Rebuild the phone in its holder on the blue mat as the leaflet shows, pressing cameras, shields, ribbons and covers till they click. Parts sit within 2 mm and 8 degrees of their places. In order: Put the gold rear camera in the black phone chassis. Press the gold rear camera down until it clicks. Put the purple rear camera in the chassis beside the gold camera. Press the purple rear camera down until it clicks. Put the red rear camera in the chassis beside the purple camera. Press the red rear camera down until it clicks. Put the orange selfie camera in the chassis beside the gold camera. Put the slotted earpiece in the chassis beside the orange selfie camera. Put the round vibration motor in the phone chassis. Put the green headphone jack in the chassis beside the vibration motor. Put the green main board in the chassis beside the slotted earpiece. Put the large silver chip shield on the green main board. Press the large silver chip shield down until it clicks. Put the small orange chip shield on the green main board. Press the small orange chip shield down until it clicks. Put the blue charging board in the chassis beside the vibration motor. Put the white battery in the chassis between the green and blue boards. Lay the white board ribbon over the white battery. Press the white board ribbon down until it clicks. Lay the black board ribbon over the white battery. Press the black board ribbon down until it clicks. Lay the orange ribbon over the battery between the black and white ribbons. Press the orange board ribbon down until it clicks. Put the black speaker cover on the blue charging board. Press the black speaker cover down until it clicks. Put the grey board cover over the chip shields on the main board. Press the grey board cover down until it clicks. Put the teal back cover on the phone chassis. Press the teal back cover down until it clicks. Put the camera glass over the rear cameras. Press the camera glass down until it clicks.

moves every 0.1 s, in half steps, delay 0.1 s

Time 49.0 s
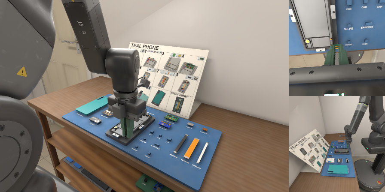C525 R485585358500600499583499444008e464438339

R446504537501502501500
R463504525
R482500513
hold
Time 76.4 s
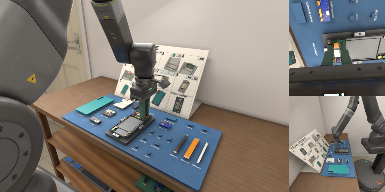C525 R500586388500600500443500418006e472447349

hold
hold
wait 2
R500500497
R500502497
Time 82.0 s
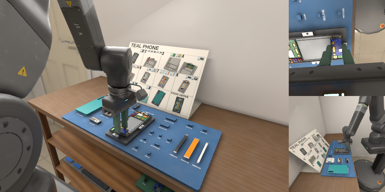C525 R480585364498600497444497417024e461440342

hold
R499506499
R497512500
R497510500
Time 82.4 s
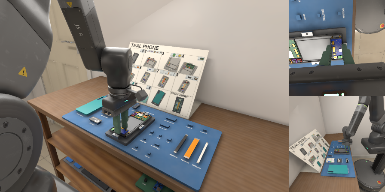C525 R480586364498600497444497417024e461440342

R500506500500502500510
R501502499500502500505
hold
hold
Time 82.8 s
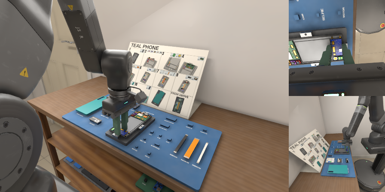C525 R480588364498600497443496418024e461441344

hold
hold
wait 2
R500488497
R499480501500496500539
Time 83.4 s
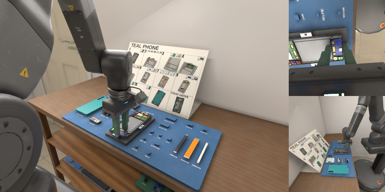C525 R480587364498600497443496418029e461441344

R497484523500480500500
R496492549503460500500
R496496575503440500500
R494498593501426499500
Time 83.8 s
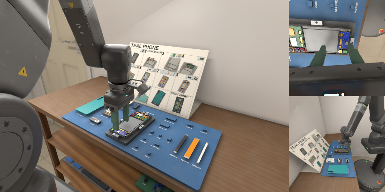C525 R479585372499600498462497408063e460440343

R493500603501420499500
R493502603501418501500
R493502603501418501500
R491504602503418500500
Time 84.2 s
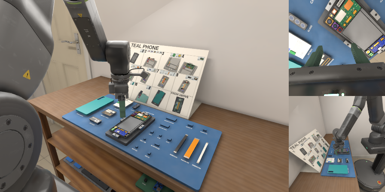C525 R478585395500600498522498403068e458446351

R491510602503418500500
R493516598503422503500
R496514578503438503500
R497508554503458500500
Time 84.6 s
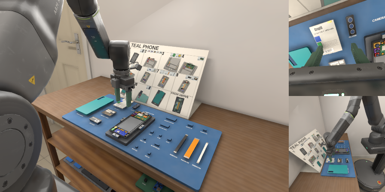C525 R476588417500600499573499432068e457456361

R497502525503478500500
hold
hold
R503498497500500500500
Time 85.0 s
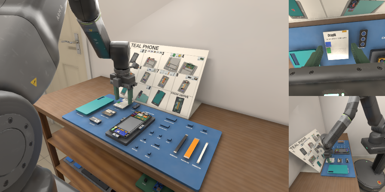C525 R476589422500600500582500443068e456460364

R501498499
hold
R500500497
R499504496
R499510496
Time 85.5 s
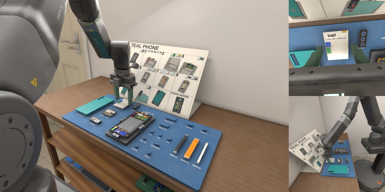C525 R476589422500600500582500443068e456460364

R500510497
R500508497
hold
hold
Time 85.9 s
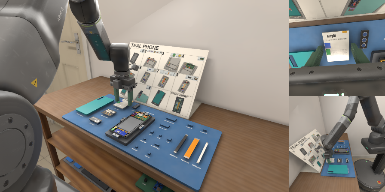C525 R476591422500600500582500443068e456461365

R501498499500500500486
hold
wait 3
R500498497
hold
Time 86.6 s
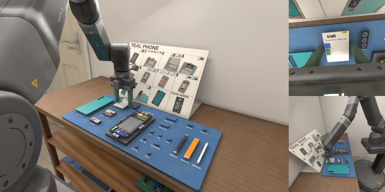C525 R476591422500600500582500443068e456461366

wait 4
R500498497500500500494
hold
hold
R501488499
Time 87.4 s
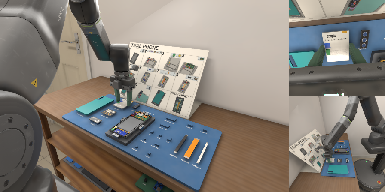C525 R476591422500600500582500443058e456461365

R503480494
R507478473
R513482448
R519482422
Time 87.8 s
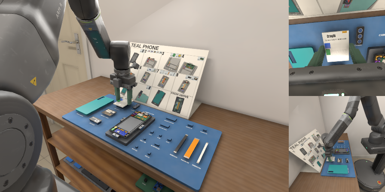C525 R477588418500600500582500443058e456459363

R524482405
R526486395
R526492395
R524496397
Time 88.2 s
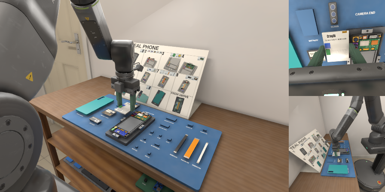C525 R482585398500600500582500443058e460449354

R523500401
R520502421
R513502445
R507500470
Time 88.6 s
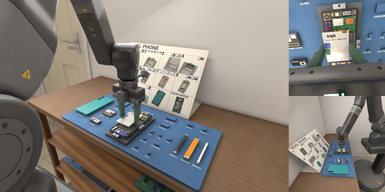C525 R486585379500600500582500443058e463443346

R501498490
R499498499500502500500
hold
hold
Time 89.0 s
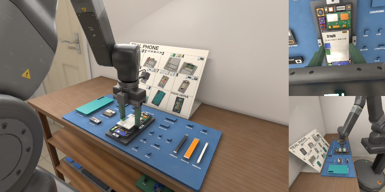C525 R487585377500600500582500443058e464442345

R501506499
R501512499500498500500
R501510499
R500504497500500500510
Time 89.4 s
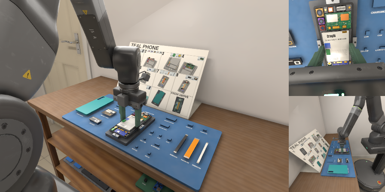C525 R487587377500600500582500443058e464444346

R500502497500500500505
R499500499
hold
hold
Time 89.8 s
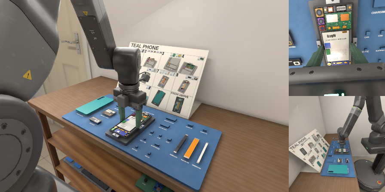C525 R487588377500600500582500443063e465444347

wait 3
R500490497
R504480496501500499460
R521482487501500499460
R541492476500500500460
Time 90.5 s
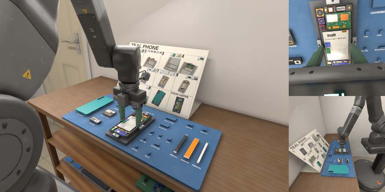C525 R487586377500600500582500443063e464443345

R567498465
R582498458500500500473
R589498454
R589500454
